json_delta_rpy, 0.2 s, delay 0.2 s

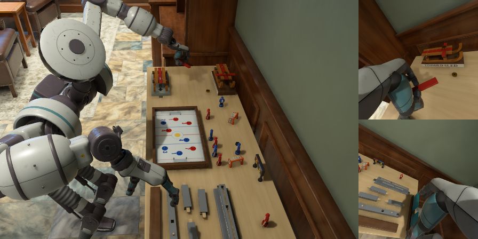R 544 -401 350, 0 0 -100, 100 0 0, 119, tips 21 -14 152, 30 130 154, 6 130 155. L 463 795 169, 7 -4 -100, -58 -81 -1, 4, tips 24 -40 133, 27 -73 135, 8 -56 79. Base. Camera 711 -965 1127, -12 77 -63, 99 16 2

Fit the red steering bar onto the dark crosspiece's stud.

{"left": {"position": {"x": -42.2, "y": -23.0, "z": -8.6}, "rotation": {"roll": 0.1, "pitch": -0.1, "yaw": 16.0}, "grip": 0.00, "thumb": {"thumb_x": 1.2, "thumb_y": 0.4, "thumb_z": 0.8}}}
